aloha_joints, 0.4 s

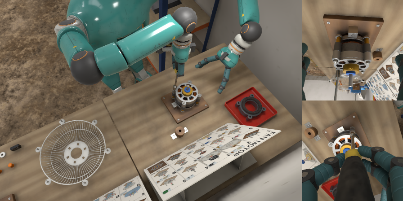R joints 137 49 -77 95 115 -96 -64, 457 -24 246, 1 1 -100, -78 62 0, 15, tips 0 -17 145, 12 15 145, -12 16 146. L joints 119 70 -90 92 -45 65 23, 527 108 133, -13 -56 -82, 97 -24 1, 126, tips 0 75 146, 12 -74 147, -12 -74 147. Torso joints 387. Base. Camera 762 -419 930, -36 30 -88, 68 73 -3
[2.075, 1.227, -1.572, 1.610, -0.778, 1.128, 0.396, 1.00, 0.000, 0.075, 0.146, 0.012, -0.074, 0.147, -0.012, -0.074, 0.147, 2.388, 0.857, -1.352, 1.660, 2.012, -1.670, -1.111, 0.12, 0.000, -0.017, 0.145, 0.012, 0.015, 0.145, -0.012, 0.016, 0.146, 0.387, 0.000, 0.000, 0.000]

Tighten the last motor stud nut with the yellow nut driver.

[2.075, 1.227, -1.572, 1.611, -0.779, 1.128, 0.396, 1.00, 0.000, 0.076, 0.146, 0.012, -0.073, 0.146, -0.012, -0.073, 0.147, 2.472, 0.880, -1.478, 1.662, 2.075, -1.598, -0.203, 0.00, 0.000, 0.005, 0.135, 0.012, -0.003, 0.137, -0.012, -0.002, 0.138, 0.387, 0.000, 0.000, 0.000]
